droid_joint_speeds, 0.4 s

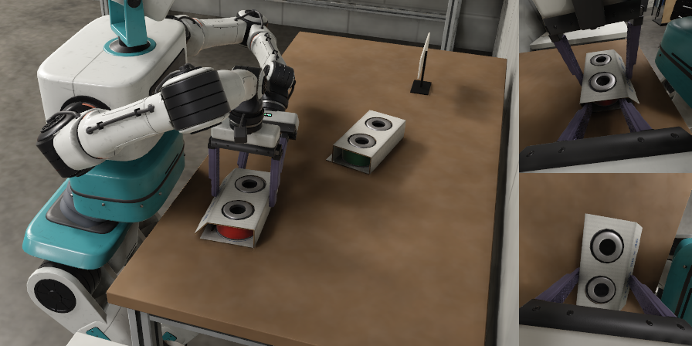R joints 122 16 -110 120 -64 67 3, 304 -30 37, -3 0 -100, -100 2 3, 112. L joints 60 65 -72 134 101 -45 -35, 312 43 19, -1 -79 -62, -100 1 0, 64. Torso joints 270. Base. Camera 603 -1158 872, -19 81 -56, 97 23 1

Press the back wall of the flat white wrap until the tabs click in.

[-0.03, 0.03, 0.02, -0.10, 0.06, 0.07, -0.12, 0.26, 0.00, 0.00, 0.00, 0.00, 0.00, 0.00, 0.00, 0.50, 0.000, 0.000, 0.000, 0.000]
